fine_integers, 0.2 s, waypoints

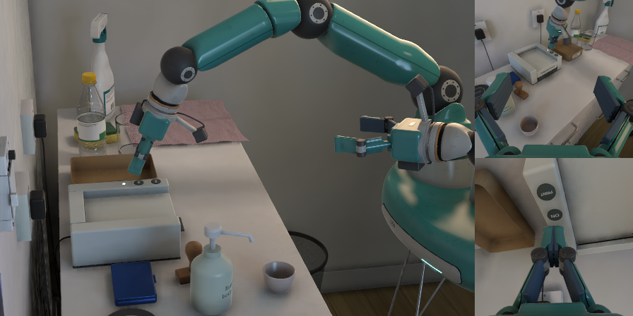R 703 -280 114, 34 -14 -93, 38 92 1, 0. L 429 62 296, 60 -79 -15, -80 -61 -2, 96. Camera 1052 1075 804, -35 -83 -43, -93 37 4
70280,-28041,11401,5415,27138,-957,0,42903,6245,29637,18082,-9174,15761,9600

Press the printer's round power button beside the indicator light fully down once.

68572,-27788,15058,5416,27144,-959,4000,42860,6262,29656,18073,-9181,15776,9600
